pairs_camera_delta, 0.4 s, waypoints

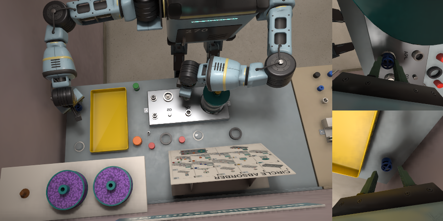R -422 -28 1152, -16 12 98, -71 67 -20, 56. L 93 -79 1136, 3 31 95, -27 92 -29, 32. Base. Camera 1133, -2 -31 -95

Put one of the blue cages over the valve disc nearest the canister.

R: position x=+0 y=+0 z=+0 | L: position x=+0 y=+2 z=+6 grip=-9 | base forward=+0 left=+0 turn_left=+0.0
